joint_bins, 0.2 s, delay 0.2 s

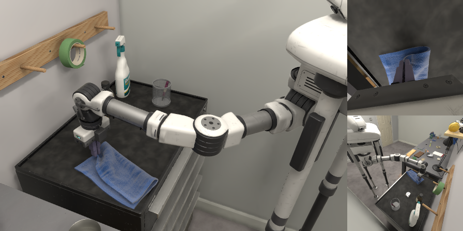R joints -87 90 83 58 91 94 9, 595 561 46, 5 -2 -100, 35 -94 4, 3. Torso joints 620. Camera -157 828 754, 64 -50 -58, -59 -81 5

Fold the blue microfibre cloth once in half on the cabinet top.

127 126 119 113 122 121 145 10 128
